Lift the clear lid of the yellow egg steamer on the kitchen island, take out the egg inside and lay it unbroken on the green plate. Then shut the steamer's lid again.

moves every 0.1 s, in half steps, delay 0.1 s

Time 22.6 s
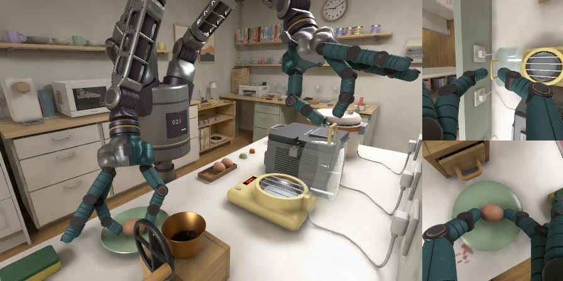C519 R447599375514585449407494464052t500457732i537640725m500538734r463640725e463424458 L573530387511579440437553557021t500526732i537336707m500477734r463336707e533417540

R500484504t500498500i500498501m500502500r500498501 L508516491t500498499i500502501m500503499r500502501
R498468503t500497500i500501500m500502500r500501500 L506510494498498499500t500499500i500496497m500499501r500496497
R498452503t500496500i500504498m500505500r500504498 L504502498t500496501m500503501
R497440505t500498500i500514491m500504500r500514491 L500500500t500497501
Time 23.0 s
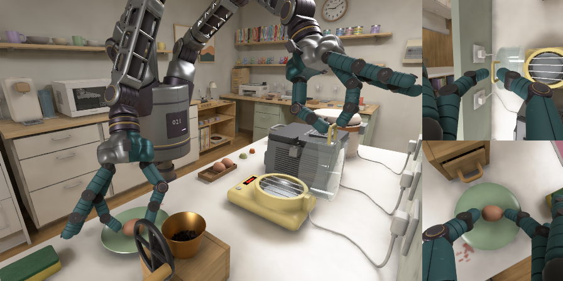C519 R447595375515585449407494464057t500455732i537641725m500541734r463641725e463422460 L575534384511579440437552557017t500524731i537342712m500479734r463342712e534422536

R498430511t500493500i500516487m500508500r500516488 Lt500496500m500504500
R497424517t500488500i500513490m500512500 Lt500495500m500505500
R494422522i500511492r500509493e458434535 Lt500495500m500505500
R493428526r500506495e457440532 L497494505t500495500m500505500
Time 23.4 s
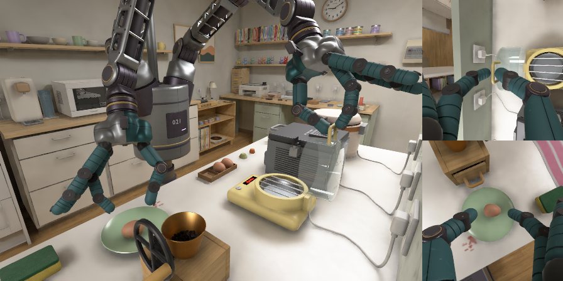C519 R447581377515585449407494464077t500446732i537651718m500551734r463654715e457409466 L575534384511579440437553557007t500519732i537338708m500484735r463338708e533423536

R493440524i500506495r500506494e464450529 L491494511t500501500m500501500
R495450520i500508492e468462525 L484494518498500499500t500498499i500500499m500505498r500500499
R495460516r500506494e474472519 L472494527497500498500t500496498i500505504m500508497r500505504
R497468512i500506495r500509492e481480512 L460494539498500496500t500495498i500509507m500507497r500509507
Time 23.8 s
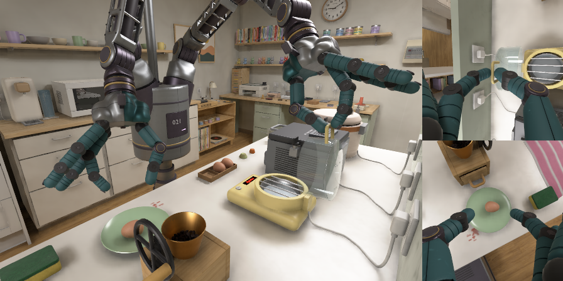C519 R446570381515585449407494463084t500442732i537660710m500555734r463654715e448397474 L573534386512578439437554556005t500518732i537340711m500485735r463340711e533421537

R499480509e489492503 L447498549498500496500t500495498i500507505m500507497r500507505
Re498502496 L437504558498500496500i500504503r500504503
Rr500504496 L431514563498500496500i500500499r500500499
Rr500506494 L427524566498500496500i500498498r500498498
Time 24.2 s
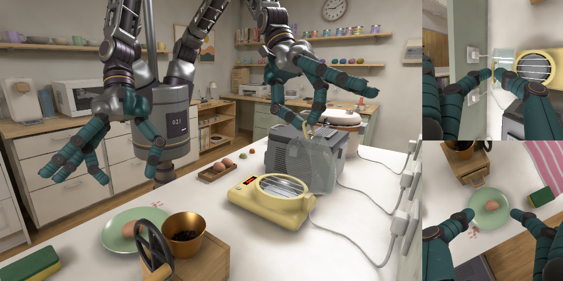C519 R445567382515585449407494464084t500442732i537664707m500555734r463659711e445393476 L562535396515575436439558554003t500518732i537356723m500486734r463356723e526409542

Rr500504496 L428536564499500495500
Rr500504496 L429544562500500496500
L434554558500500496500
Rr500504496 L440562553500500496500
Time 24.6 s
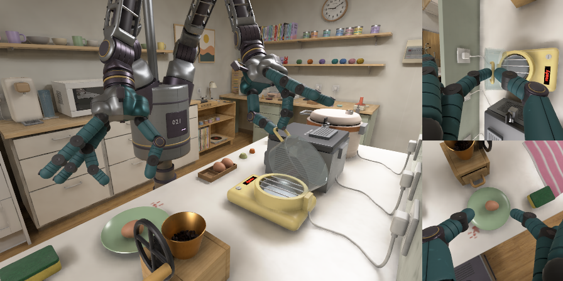C519 R445567382515585449407494464084t500442732i537664707m500555734r463656714e445393476 L547543409517572433441562551003t500518732i537361726m500486734r463361726e511399541

Rr500504497 L447566545499500495500
L456566539499500495500
Rr500506494 L464564532500500496500
Rr500506494 L473556526500500496500
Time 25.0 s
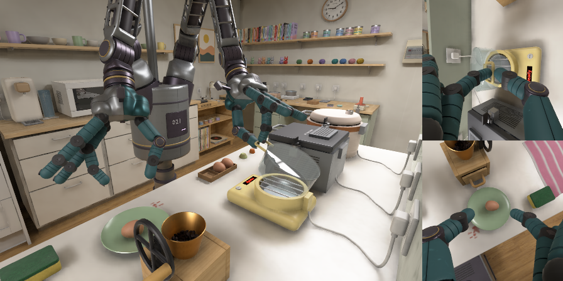C519 R445567382515585449407494464084t500442732i537664707m500555734r463657713e445393476 L537557418520569431443566550003t500518732i537361726m500487734r463361726e498400533

R501496503r500506494 L482544517
Rr500509492 L486536512501500498500
L489528510e486526473
L493522508e486522477
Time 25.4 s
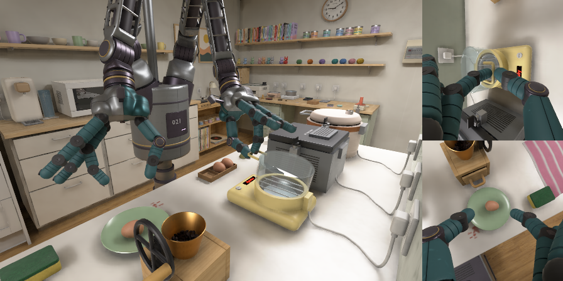C519 R445567382515585449407494464084t500442732i537664707m500555734r463658712e445393476 L534567421521569430445567549003t500518732i537361726m500487734r463361726e493405526

Rr500506494 L494514506500500500500e494520482
Rr500506495 L494512506e499518486
L497510505498500499500e501516487
L498508503t500494498i500493495m500504499r500493495e500514488
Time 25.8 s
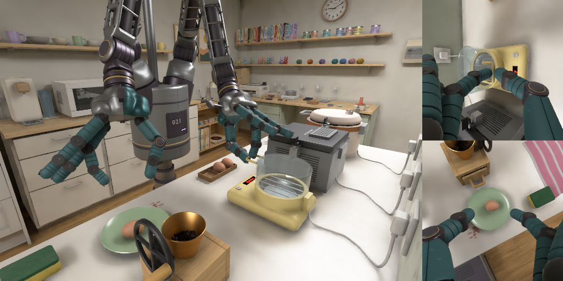C519 R445567382515585449407494464084t500442732i537664707m500555734r463661710e445393476 L533571422521568430445567549002t500518732i537361726m500487734r463361726e491408523

L498504503e501512491
Rr500503497 L498502503e501510494
L498502503e501510494
L499502502e502510492
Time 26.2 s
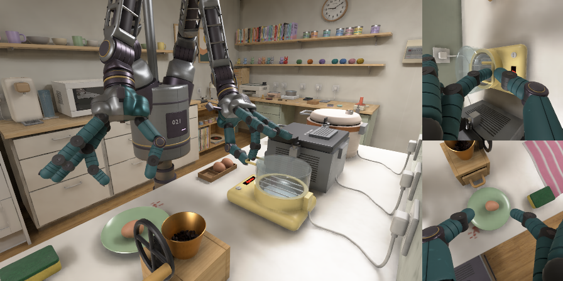C519 R445567382515585449407494464084t500442732i537664707m500555734r463662709e445393476 L532572423522568430445568549002t500518732i537361726m500487734r463361726e490410522

L499502502e502510492
L499504502501500498500e502510492
L498504503e502512492
L498506503500500500500e502512492
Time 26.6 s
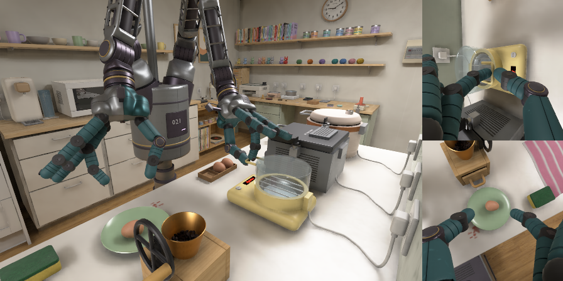C519 R445567382515585449407494464084t500442732i537664707m500555734r463662709e445393476 L532572423522568430446568549003t500517732i537361726m500486734r463361726e490410521

hold
hold
hold
hold
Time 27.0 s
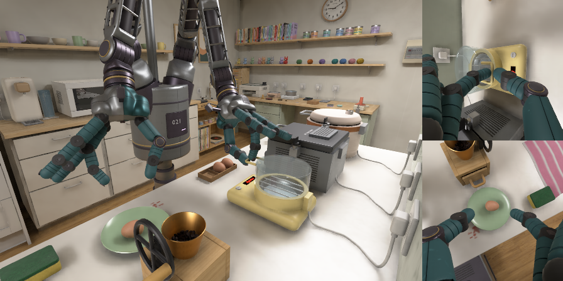C519 R445567382515585449407494464084t500442732i537664707m500555734r463662709e445393476 L532573423522567430446569548003t500516731i537361726m500485734r463361726e489411521

hold
R499494502
hold
hold
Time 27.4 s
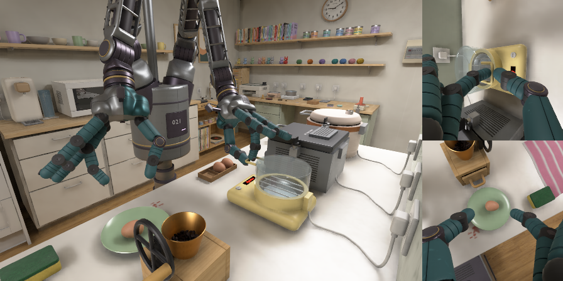C519 R445566382515585449407494464084t500442732i537664707m500555734r463662709e445393476 L532573423522567430446569548003t500516731i537361726m500485734r463361726e489411521

hold
L501496503
hold
hold
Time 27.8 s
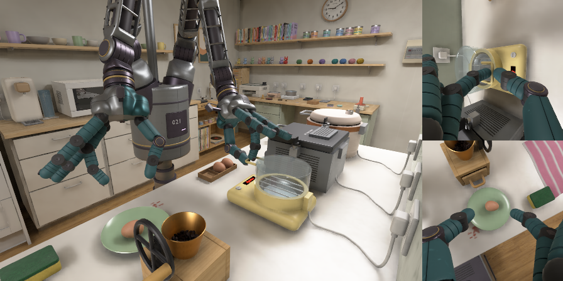C519 R445567382515585449407494464084t500442732i537664707m500555734r463662709e445393476 L532572423522568430446568549003t500516732i537361726m500485734r463361726e490410521

hold
hold
L501496503
hold
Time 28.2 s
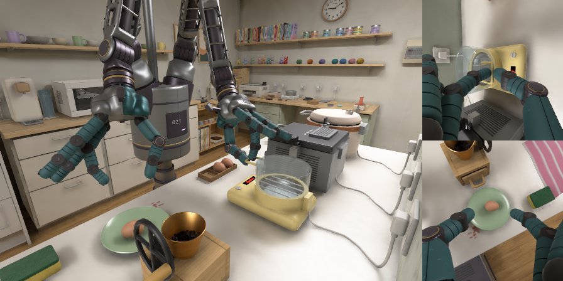C519 R445566382515585449407494464084t500442732i537664707m500555734r463662709e445393476 L532572423522568430446568549003t500516732i537361726m500485734r463361726e490410521

hold
hold
L499502502t500497499
L499504502497502501500t500499499i500498499m500502499r500498499
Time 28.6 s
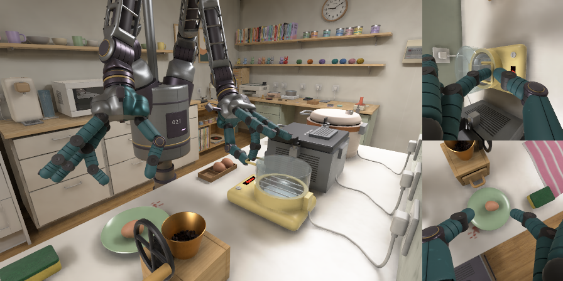C519 R445566382515585449407494464084t500442732i537664707m500555734r463662709e445393477 L532572423522568430446568549003t500516732i537361726m500485734r463361726e490410521

L498504503t500501500i500499500m500499500r500499500
L499502506499502502500
R501496503 L495490516t500502500
L492474528t500502500i500501501m500500499r500501501
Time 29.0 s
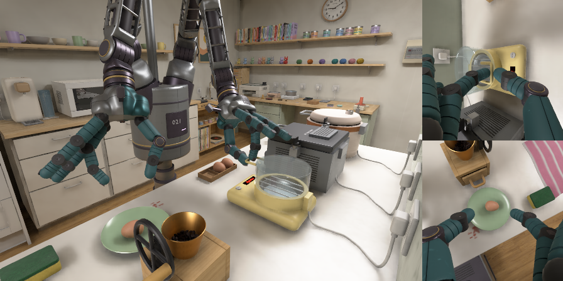C519 R445567382515585449407494464084t500442732i537664707m500555734r463662709e445393476 L532573423521567429446569549006t500517732i537361726m500482735r463361726e491411521

L488452539t500505500i500498499m500498499r500498499
L488436542t500510500i500487491m500491500r500487491
L488422539t500515500m500486500
L491414534t500518500m500483500
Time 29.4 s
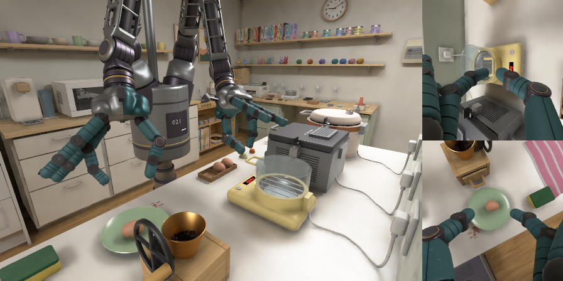C519 R445566382515585449407494464084t500442732i537664707m500555734r463662709e445393477 L529563431521567429446569548019t500524732i537353721m500477734r463353721e491403528

L492414528t500519500i500492494m500482500r500492494e491440565
L494422525t500518500i500493494m500483500r500493494e491448560
L495434520i500493494r500493494e494460552
L494444517t500507500i500494494r500494494e496468545
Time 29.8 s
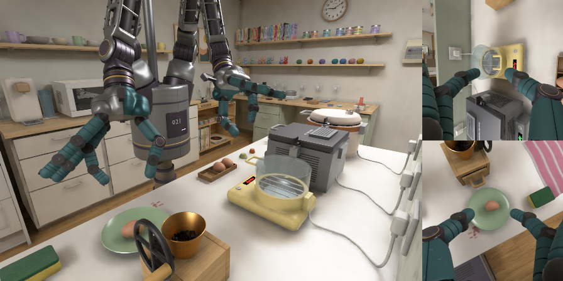C519 R445566382515585449407494464084t500442732i537664707m500555734r463662709e445393476 L528547436521567429446569548062t500546732i537346715m500456734r463346715e488389542

L496456514i500494494r500494494e496476533
L498466511i500493494r500493494e500484523
L500480507i500495495r500495495e501494510
Li500495496r500495496e502500501
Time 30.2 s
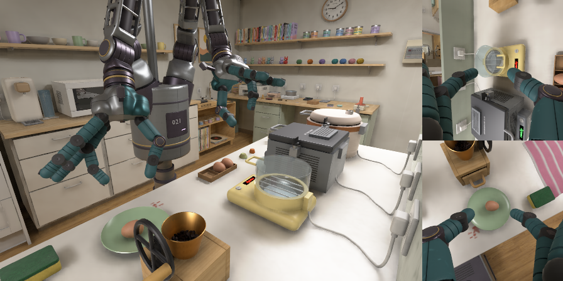C519 R445566382515585449407494464084t500442732i537664707m500555734r463662709e445393476 L527539438521567429446568549069t500550732i537345714m500452734r463345714e487383551

Li500494494r500494494
L499496502i500494494r500494494
Li500494494r500494494
Li500489490r500489490
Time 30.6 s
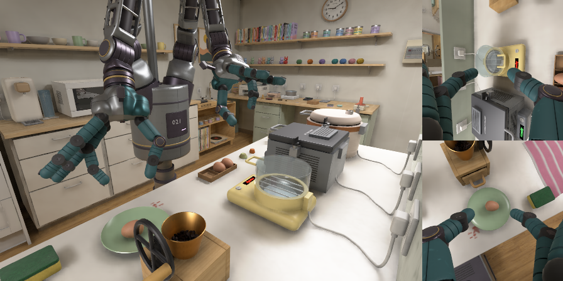C519 R445566382515585449407494464084t500442732i537664707m500555734r463662709e445393476 L527538438521567429446568549069t500550732i537345715m500452734r463345715e487383552

hold
L498494503
Li500494495r500494495
hold
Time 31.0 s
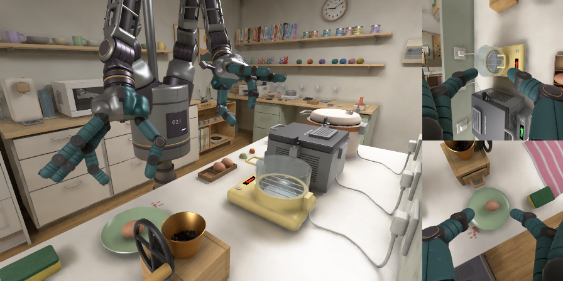C519 R445566382515585449407494464084t500442732i537664707m500555734r463662709e445393476 L527538438521567429446568549069t500550732i537338709m500452734r463338709e487382552

Li500498498r500498498
hold
hold
hold
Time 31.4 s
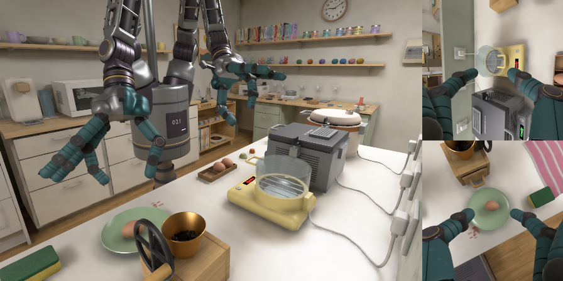C519 R445566382515585449407494464084t500442732i537664707m500555734r463662709e445393476 L527538438521567429446568549069t500550732i537335706m500452734r463335706e487382552

hold
hold
hold
hold
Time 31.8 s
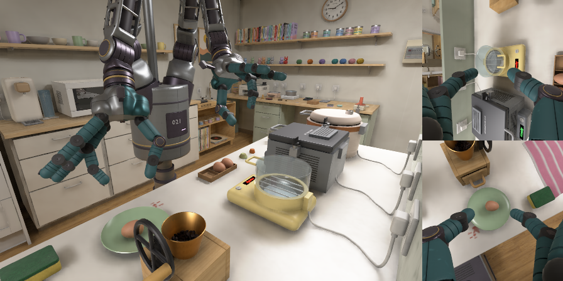C519 R445566382515585449407494464084t500442732i537664707m500555734r463662709e445393476 L527538438521567429446568549069t500550732i537335706m500452734r463335706e487382552

hold
hold
hold
hold
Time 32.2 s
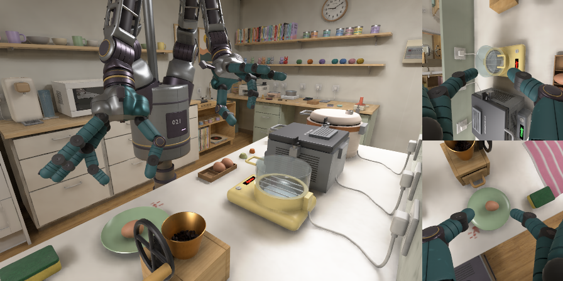C519 R445566382515585449407494464084t500442732i537664707m500555734r463662709e445393476 L527538438521567429446568549069t500550732i537335706m500452734r463335706e487382552

done
